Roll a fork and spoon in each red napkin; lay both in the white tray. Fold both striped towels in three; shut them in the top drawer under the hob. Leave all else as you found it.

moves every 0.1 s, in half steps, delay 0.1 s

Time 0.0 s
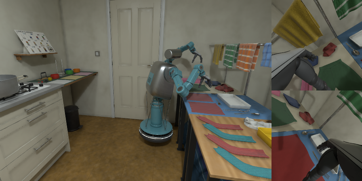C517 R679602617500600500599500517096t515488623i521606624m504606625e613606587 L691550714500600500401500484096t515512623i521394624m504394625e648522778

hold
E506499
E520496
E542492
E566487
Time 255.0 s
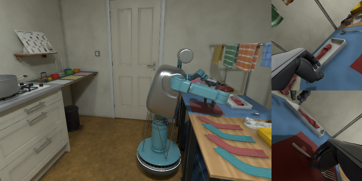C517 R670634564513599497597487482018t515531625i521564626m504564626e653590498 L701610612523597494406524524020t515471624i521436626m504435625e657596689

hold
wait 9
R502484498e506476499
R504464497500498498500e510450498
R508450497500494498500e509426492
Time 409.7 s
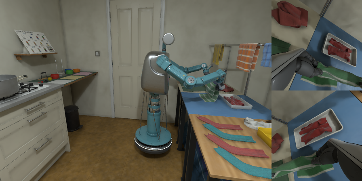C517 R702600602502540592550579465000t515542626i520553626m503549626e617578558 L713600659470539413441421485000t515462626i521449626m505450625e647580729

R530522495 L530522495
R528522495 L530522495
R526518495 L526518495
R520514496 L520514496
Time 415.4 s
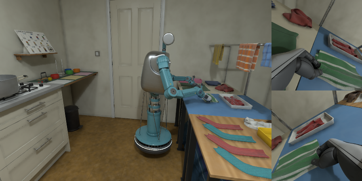C517 R680631604530544584578540451004t515538624i522557625m504557625e577600552 L691631666498544410410460482006t515464624i521444626m504441625e610603747

R493492475t500497500i500503500m500503500 L500492524t500502500i500498499m500499500
R493490475 L502490524
R492486477i500499500m500499500 L502486522
R492482479 L500482520
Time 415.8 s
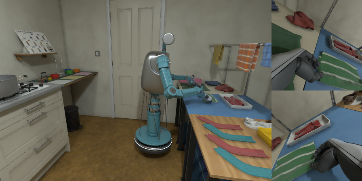C517 R679629598530544584578540451019t515530624i521564625m504564625e575597548 L691629671498544410410460482019t515470624i521436625m504436625e610600752

R493480483 L499480518
R491478485 L501478516
R492476487 L500476514
R494474489 L500476512
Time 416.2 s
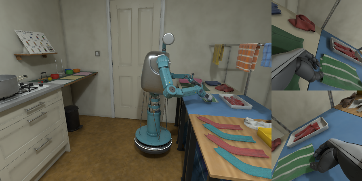C517 R677625594530544584578540451018t515530624i521563625m504563625e573594545 L691625675498544410410460482018t515470624i521436625m504437625e610598755

R496476491e499482484 L500478510
R497478494 L499478506
R497484496 L499482504
R498488498 L500488502
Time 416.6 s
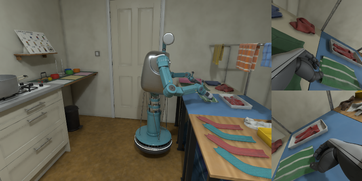C517 R676620592530544584578540451018t515530624i521563625m504563625e572591542 L691620677498544410410460482018t515470624i521436625m504437625e610596758

hold
R500498500 L500498500
hold
hold
hold
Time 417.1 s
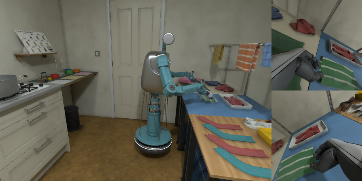C517 R676618592530544584578540451018t515530624i521563625m504563625e572590541 L691618677498544410410460482018t515470624i521436625m504437625e610596758

B500497500
B500488500
R500500498 B500477500
R499500494500500500500 B500465500
R499500496 B500455500
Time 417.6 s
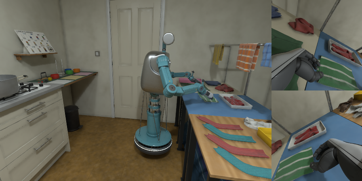C517 R675618587530545584578540451018t515530624i521563625m504563625e571590536 L690618673498544410410460482018t515470624i521436625m504437625e609595753

B500446500
B500441500
B500438501
B500437501
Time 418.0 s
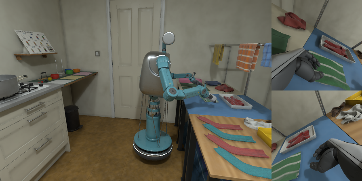C517 R671618564530545584578540451018t515530624i521563625m504563625e567590514 L686618650498544410410460482018t515470624i521436625m504437625e605596731

B500438500
B500443500
B500449500
B500457500
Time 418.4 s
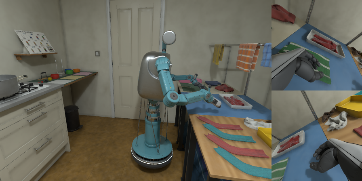C517 R666618537530544584578540451018t515530624i521563625m504563625e563590486 L681618623498544410410460482018t515470624i521436625m504437625e600596704

B500468500
B500479500
B500491500
hold
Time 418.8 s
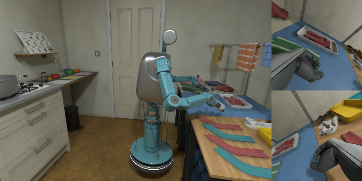C517 R663618522530544584578540451018t515530624i521563625m504563625e560590471 L679618608498544410410460482018t515470624i521436625m504437625e598596689

hold
R504484501500500498500t500496500i500504500m500504500 L504484499500500498500t500504500i500496500m500496500 B500499500
R506466499499502494500 L508466497499498494500
R512446498499502492500 L511446496501498492500i500497500
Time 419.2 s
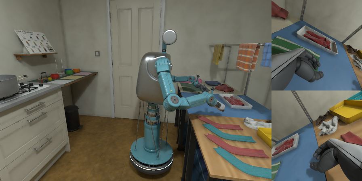C517 R664617522530545584578539451019t515529624i521564625m504564625e560590471 L679617608499544410410460482019t515470624i521436625m504436625e598595688

R517430503496502491500 L514430498500498490500
R521416504496504487500 L520416498498496486500
R523410502496504487500 L523408494497496484500
R524408500498504486500 L525406494499496484500
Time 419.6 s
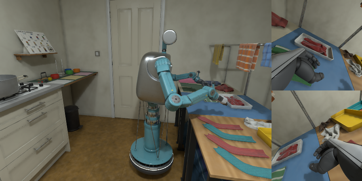C517 R667603522536544582579532448026t515526624i521567625m504567625e563589470 L682603607504544410408467480025t515473624i521433625m504433625e601594688

R527406501497504484500 L525406494500496486500
R529406501497504484500 L527406493498496486500
R528408499496502487500 L527406493497496484500
R530408499496502487500 L529408493498496486500
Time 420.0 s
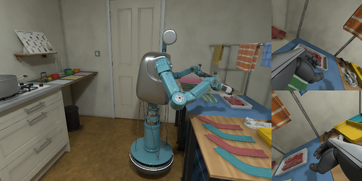C517 R673583522543542580581522445026t515526624i521567625m504567625e570587470 L688583605511542410405478477026t515473624i521433625m504433625e609591686

R531408501498504488500e551472501 L531408492498498488500
R532410498498504490500 L533408492498498490500
R534410498498502490500 L533408492498498490500
R538412497498500490500 L535410490498498490500
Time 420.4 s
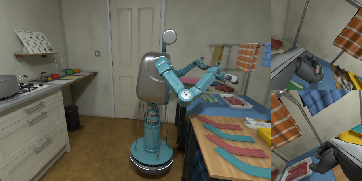C517 R680563522548540578581514443026t515526624i521567625m504567625e581581470 L695563604517540410404486476026t515473624i521433625m504433625e620585681

R538412497498502490500 L537410489499498492500
R540412497499502492500 L539412491499498492500
R540412497499502492500 L541412491499498492500
R542412497499502492500 L541412491498498490500
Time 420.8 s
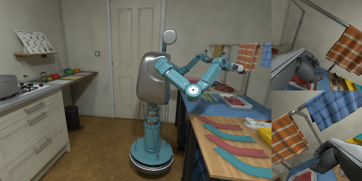C517 R688544521551538577581508442026t515526624i521567625m504567625e594573473 L703544602520538410404492475026t515473624i521433625m504433625e631576675

R544414496498502490500 L541414489498498490500e542442472
R540422497499502492500 L539420489499498492500
R536432496499502492500 L537430491499498494500
R530446497 L527446493499498494500
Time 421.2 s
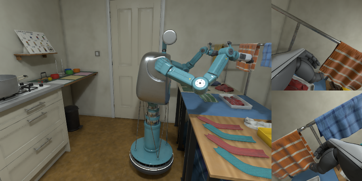C517 R697526520554536576581503442026t515526624i521567625m504567625e605562477 L711526599524536410404497474026t515473624i521433625m504433625e640564669

R522460498499502496500 L519460495
R512480498 L511478496
hold
hold
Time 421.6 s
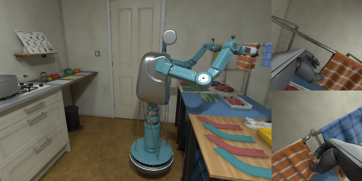C517 R702518520555535576581500441026t515526624i521567625m504567625e610556480 L716517598525535410404500473026t515473624i521433625m504433625e643557665

hold
R506498499 L506500499
R514498498 L513500494500500498500
R520498500 L518500487
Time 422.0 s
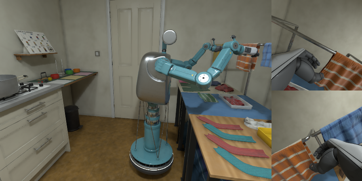C517 R703517520556535576581500441026t515526624i521567625m504567625e610556480 L717517598525534410404500473026t515473624i521433625m504433625e644557664

R527498501 L523498482
R529498503 L523496480
R530498507 L520498476
R526498512 L518500475
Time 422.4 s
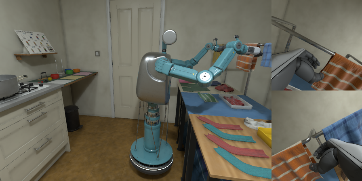C517 R708517520555535576581500441026t515526624i521567625m504567625e613554483 L721516594525534410404500473026t515473624i521433625m504433625e645555660

R524500518 L513500471
R518500521 L509500470
R515500526 L505500469
R513500526500498500500e508492513 L503500469500502500500
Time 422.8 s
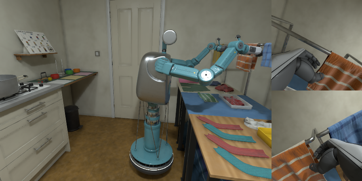C517 R713517524555535576581500441026t515526624i521567625m504567625e616552487 L724516588525534410404500473026t515473624i521433625m504433625e646553655

R511500528500494500500e506492511 L501500469500504500500
R506498521 L499500474500504500500
R503500516500496500500 L499500482500504500500
R502500510 L498500490
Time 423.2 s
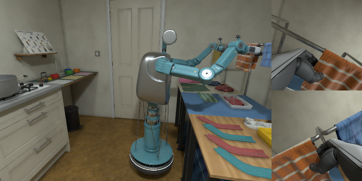C517 R715517529553535577582500443026t515526624i521567625m504567625e617551490 L724516582523534409403500475026t515473624i521433625m504433625e647552651

hold
hold
hold
hold
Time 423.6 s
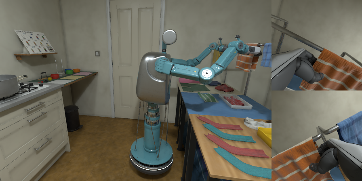C517 R715517530553535578583500444026t515526624i521567625m504567625e618550490 L724516581522534409403500476026t515473624i521433625m504433625e647552651

hold
hold
hold
hold
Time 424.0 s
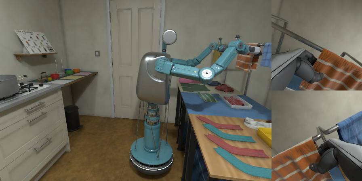C517 R715517530553535578583500444026t515526624i521567625m504567625e618550490 L724516581522534409403500476026t515473624i521433625m504433625e647552651

hold
hold
hold
hold
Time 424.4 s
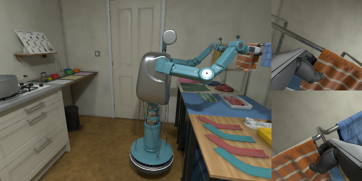C517 R715517530553535578583500444026t515526624i521567625m504567625e618550490 L724516581522534409403500476026t515473624i521433625m504433625e647552651

hold
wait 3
Rt500505500i500498500m500497500 Lt500495500i500504500m500504500
Rt500506500i500497500m500496500 Lt500494500i500505500m500505500
Rt500506500m500496500 Lm500505500
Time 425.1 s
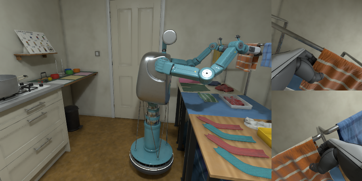C517 R715517530553535578583500444025t515527624i521567625m504567625e618550490 L724516581522534409403500476024t515473624i521433625m504433625e647552651

Rt500505500i500497500m500496500 Lt500496500i500505500m500505500
Rt500505500i500497500m500496500 Lt500496500i500505500m500505500
Rt500504500i500497500m500496500 Lt500496500i500505500m500505500
Rt500505500i500496500m500496500 Lt500496500i500505500m500505500
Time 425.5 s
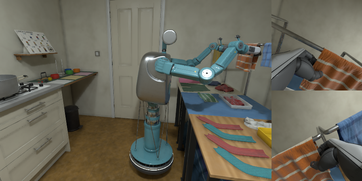C517 R715517530553535578583500444014t515534625i521563625m504562625e618550490 L724516581522534409403500476012t515467624i521440625m504440625e647552651

Rt500505500m500496500 Lt500496500i500505500m500505500
Rt500505500i500496500m500495500 Lt500496500i500505500m500505500
Rt500505500i500496500m500495500 Lt500496500i500506500m500505500
Rt500505500i500496500m500495500 Lt500495500i500506500m500505500
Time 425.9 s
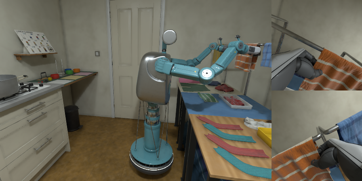C517 R715517530553535578583500444004t515539625i521559625m504557625e618550490 L724516581522534409403500476001t515462624i521445626m504446626e647552651

Rt500506500i500496500m500495500 Lt500495500i500506499m500506500
Ri500496500m500495500 Lt500493499i500506498
Rt500506499i500495500m500494499 Lt500495499i499504499m500502499
Rt500502499i500493500m500494499 Lt501487496i499509497m500504497
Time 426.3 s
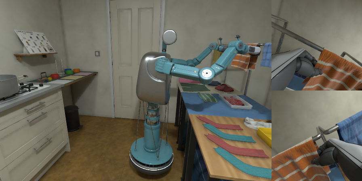C517 R715517530553535578583500444000t515542626i521557626m504553626e618550490 L724516581522534409403500476000t515461626i522448626m504450627e647552651

Ri500492499 Lt502481493i498514495m500507496
Ri500492498 Lt502478491i498516494m500508496
Rt500513497m500497498 Lt502478491
Rt501521494i499491496m501495497 Lt502478491m501507496
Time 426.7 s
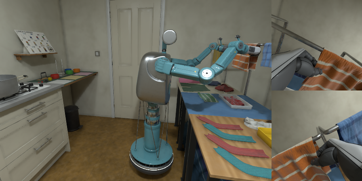C517 R715517530553535578583500444000t516538626i522552626m504549626e618550490 L724516581522534409403500476000t515460625i522450626m504451626e647552651

Rt501528490i498487494m501493495 Li497514494
Ri498485493m501492495
Rt501526490
Rm501491496
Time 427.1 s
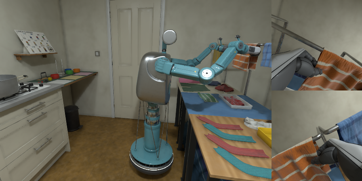C517 R715517530553535578583500444000t516542626i522554627m504550626e618550490 L724516581522534409403500476000t515460625i523451625m504452625e647552651

hold
hold
hold
hold
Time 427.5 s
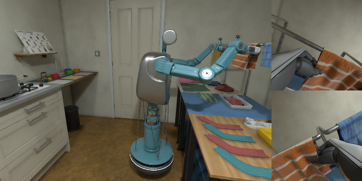C517 R715517530553535578583500444000t517543626i523555627m505549626e618550490 L724516581522534409403500476000t515460625i523451625m504452625e647552651

hold
hold
hold
hold
hold
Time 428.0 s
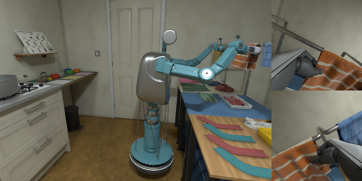C517 R715517530553535578583500444000t517543626i524555627m505549626e618550490 L724516581522534409403500476000t515460625i523451625m504452625e647552651

hold
R500500502
hold
hold
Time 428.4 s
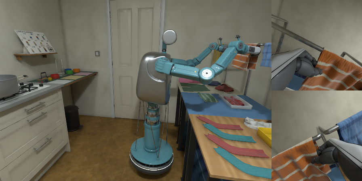C517 R715517530553535578583500444000t517543626i524555627m505549626e618550490 L724516581522534409403500476000t515460625i523451625m504452625e647552651

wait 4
R488494500500498500500 L489496504500502500500
R476490502500496500500 L477492506500504500500
R468488504500494500500 L469488508500506500500
R468486506500492500500 L468488506498508500500
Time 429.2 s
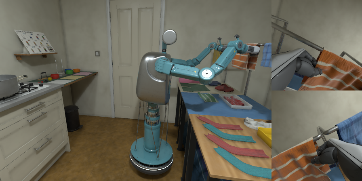C517 R713516530552535578583500445000t517543626i524555627m505549626e617551489 L722515582521534409403500477000t515460625i523451625m504452625e647552652

R468486504500494500500 L471488507500508500500
R470488505500494500500 L473490507500506500500
R482494503 L483492505
R494498501 L494498501
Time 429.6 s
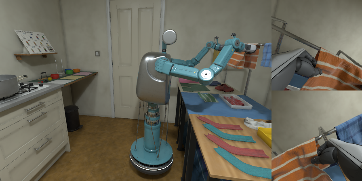C517 R706513531548535581586500449000t517543626i524555627m505549626e615551487 L715513583517534408402500482000t515460625i523451625m504452625e646553655

hold
hold
hold
hold
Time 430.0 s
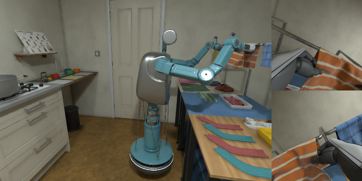C517 R705513532547535581586500449000t517543626i524555627m505549626e615551487 L714513583517534407402500483000t515460625i523451625m504452625e646553655

hold
hold
hold
hold
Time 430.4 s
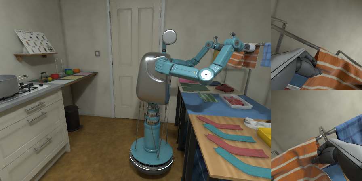C517 R705513532547535581586500449000t517543626i524555627m505549626e615551487 L714513583516534407402500483000t515460625i523451625m504452625e646553655

hold
hold
hold
hold
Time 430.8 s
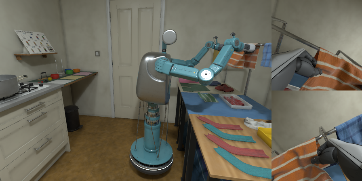C517 R705513532547535581586500449000t517543626i524555627m505549626e615551487 L714513583516534407402500483000t515460625i523451625m504452625e646553655

hold
hold
hold
hold
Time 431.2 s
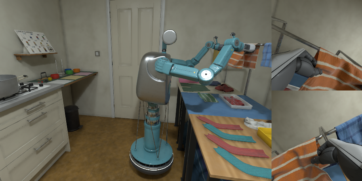C517 R705513532547535581586500449000t517543626i524555627m505549626e615551487 L714513583516534407402500483000t515460625i523451625m504452625e646553655

hold
hold
hold
hold
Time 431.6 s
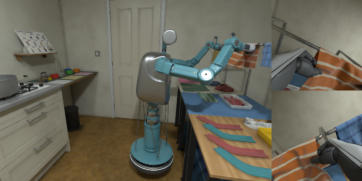C517 R705513532547535581586500449000t517543626i524555627m505549626e615551487 L714513583516534407402500483000t515460625i523451625m504452625e646553655

hold
hold
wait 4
R498500500 L498500500
R490502502 L490502502500502500500
